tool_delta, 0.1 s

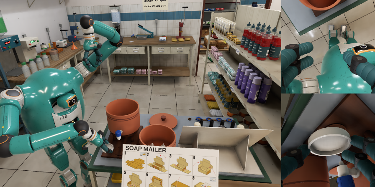R -210 734 765, 36 86 36, -57 -11 82, 52, tips 0 -35 145, 12 39 147, -12 28 146. L -292 355 1056, 0 100 0, -60 0 -80, 43, tips 0 31 145, 12 -30 146, -12 -30 146. Base. Camera 1666, -2 47 88, 100 4 0

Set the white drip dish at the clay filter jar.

R485505522495496489485t500508499i500487499m500500500 L500500500500500500501t500501501i500499501m500499501 B500500500
